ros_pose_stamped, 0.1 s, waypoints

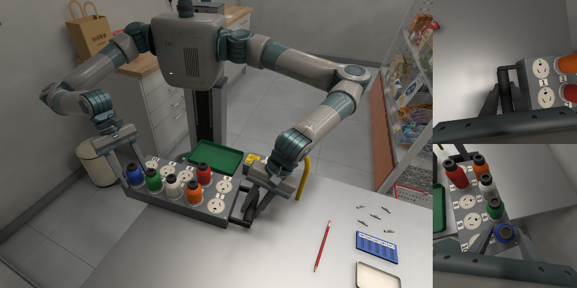R 635 36 88, 23 40 -88, 87 -50 0, 64. L 609 413 30, 23 -29 -93, -4 -96 29, 30. Camera 1000 440 646, -71 -24 -66, -31 95 -2
right_pose: {position: {x: 0.6355, y: 0.0363, z: 0.0878}, orientation: {x: -0.841, y: -0.484, z: -0.208, w: 0.121}}
right_gripper: {position: 0.0643}
left_pose: {position: {x: 0.6091, y: 0.4125, z: 0.0301}, orientation: {x: 0.982, y: -0.002, z: 0.116, w: 0.150}}
left_gripper: {position: 0.0297}

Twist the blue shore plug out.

right_pose: {position: {x: 0.6353, y: 0.0364, z: 0.0880}, orientation: {x: -0.840, y: -0.488, z: -0.206, w: 0.120}}
right_gripper: {position: 0.0369}
left_pose: {position: {x: 0.6080, y: 0.4132, z: 0.0294}, orientation: {x: 0.982, y: -0.007, z: 0.114, w: 0.149}}
left_gripper: {position: 0.0000}
